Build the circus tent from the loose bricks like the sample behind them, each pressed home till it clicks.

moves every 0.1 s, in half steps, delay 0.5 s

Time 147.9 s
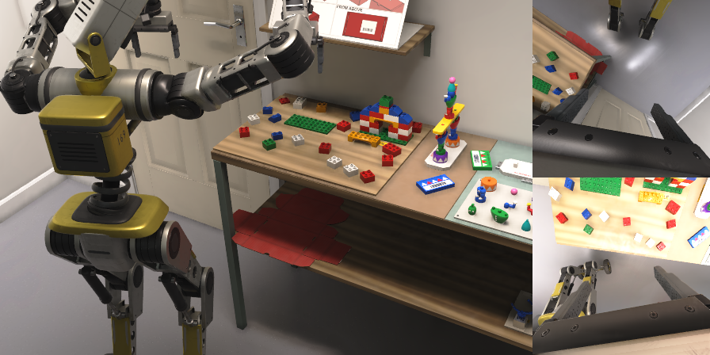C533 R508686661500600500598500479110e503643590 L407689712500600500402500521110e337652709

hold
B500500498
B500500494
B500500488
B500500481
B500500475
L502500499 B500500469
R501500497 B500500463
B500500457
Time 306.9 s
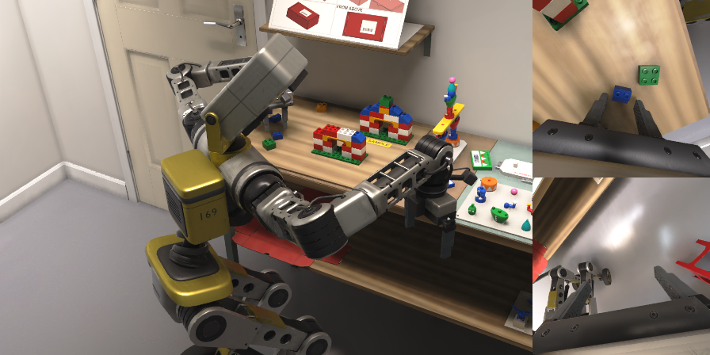C533 R569729530500600500545500410110e510686490 L489759711500600500402500479046e420716725

L500500500500500500460
L500500500500498500490
L502498499500498500490
L507484496500496500490
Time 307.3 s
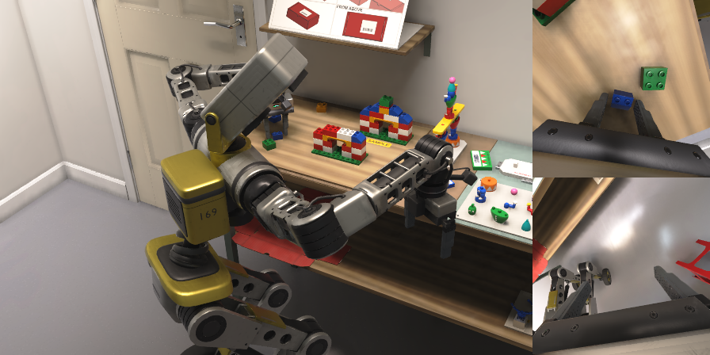C533 R569729530500600500544500410110e510686490 L490763711500600500402500479043e420717725

L517470489500490500500
L535460476500476500500
L553456465500462500500
L564458456500454500500e581466509
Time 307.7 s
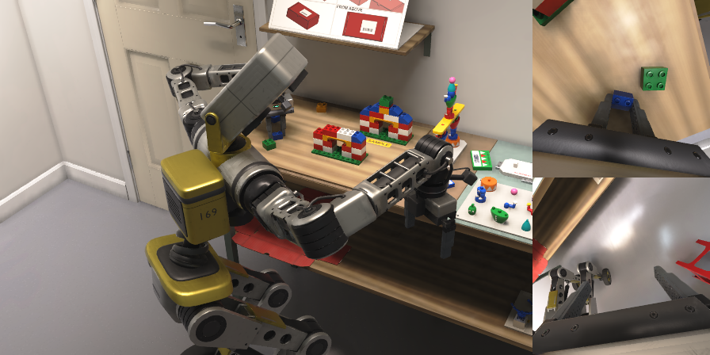C533 R569729530500600500544500410110e510686490 L490762711500600500402500478031e420717725

L568458453500452500500
L569458452500450500500
L569462452499452498500
L564468456501454497500
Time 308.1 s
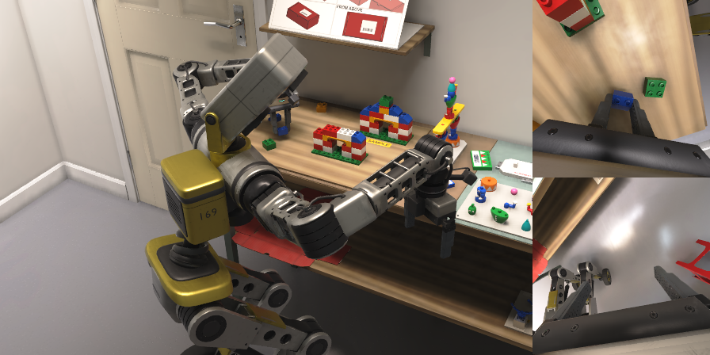C533 R569729530500600500544500410110e510686490 L497755706500600500408500462031e430713727

L558476462502460499500
L543494471500472500500
L524510483499484498500
L510510494
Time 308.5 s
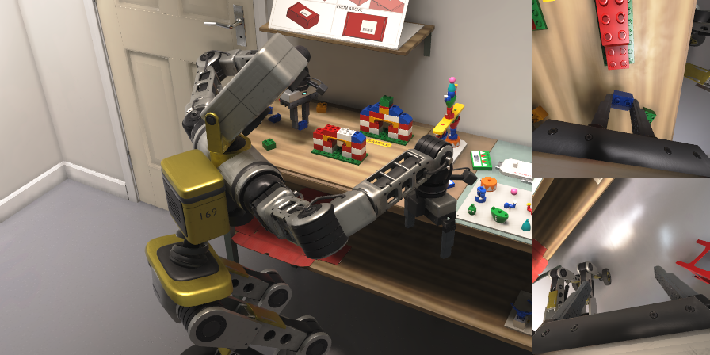C533 R569729530500600500545500410110e510686490 L514745694500600500431500428031e449705726

hold
hold
hold
hold
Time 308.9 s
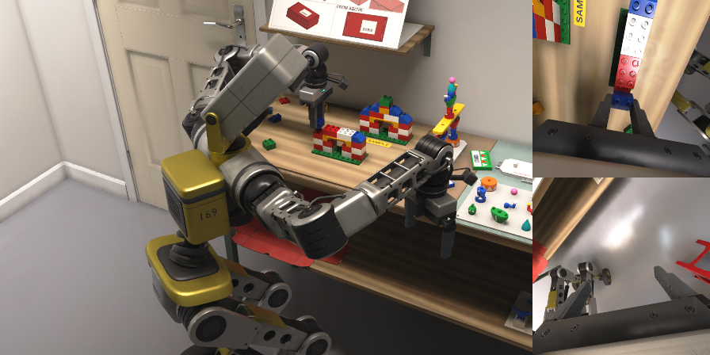C533 R569729530500600500545500410110e510686490 L522744689500600500445500416031e460702723

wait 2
L502508499
L504514500
L506512499
L505504497
L502506499e499492498
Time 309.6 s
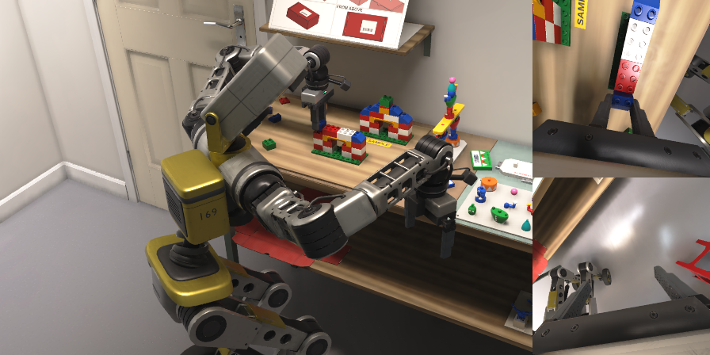C533 R569729530500600500544500410110e510686490 L522744689500600500445500417031e460702723

L498508501e496496500
L498506501
L498502501499500503510
hold
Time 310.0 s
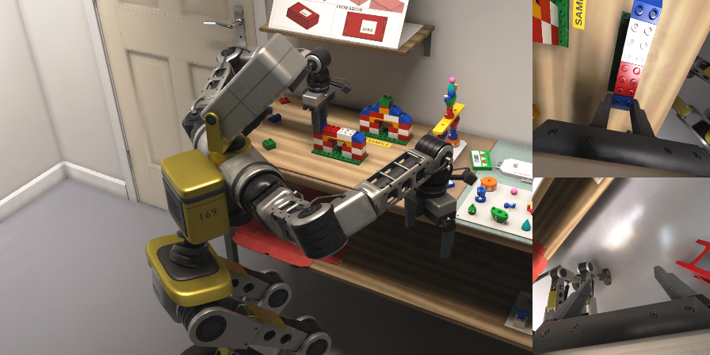C533 R569729530500600500545500410110e510686490 L523746688500600500445500417031e461703723

L498502501500500500500
L500500500
L500494500
L502474499
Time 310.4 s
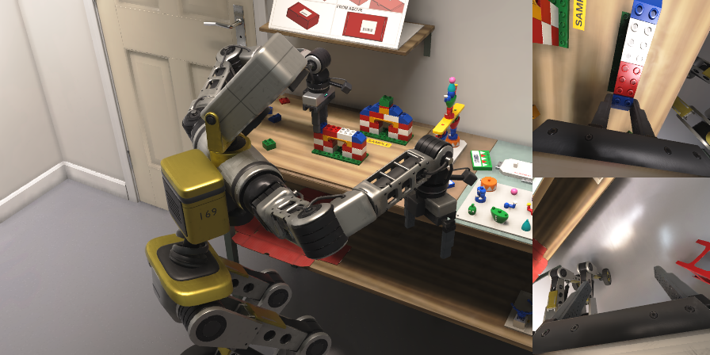C533 R569729530500600500544500410110e510686490 L523746688500600500445500417041e461702723

L503456498
L503466498
L503488498
hold
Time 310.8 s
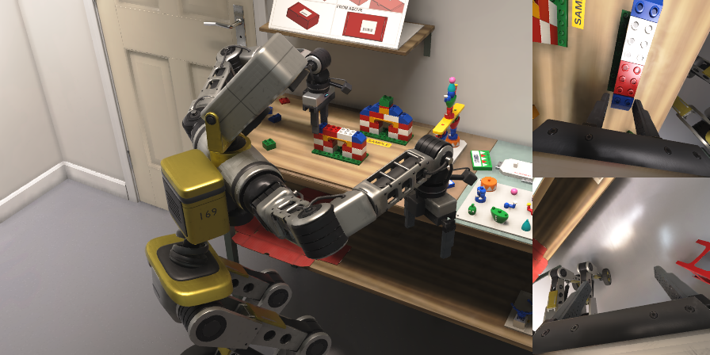C533 R569729530500600500545500410110e510686490 L523746688500600500445500417041e461702723

hold
L500500500500500500460
hold
hold
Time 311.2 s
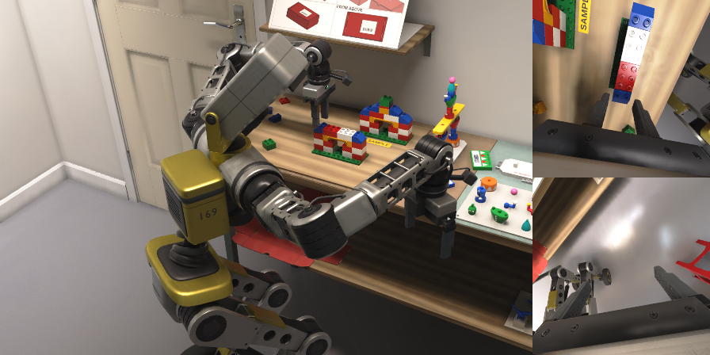C533 R569729530500600500544500410110e510686490 L523740688500600500445500417041e462700722

hold
L500502500
L500512500
L500522500
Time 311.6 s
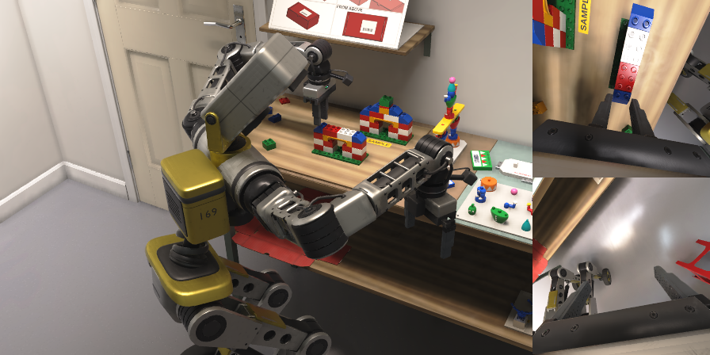C533 R569729530500600500544500410110e510686490 L523740688500600500445500417000e462700722

L500526500
L498526501
L498524501
L498522501
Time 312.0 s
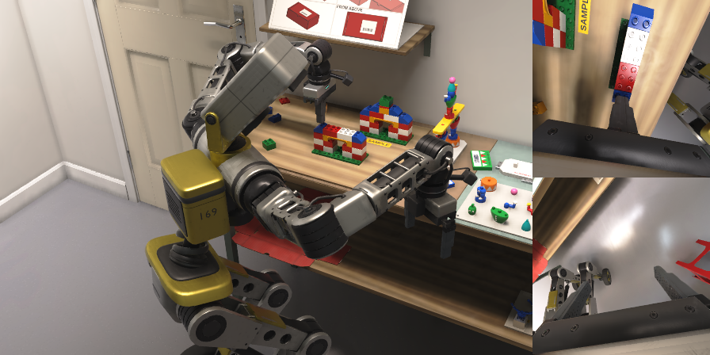C533 R569729530500600500544500410110e510686490 L523741688500600500445500417000e462700722

L498506501
L498490501
L500488500
hold
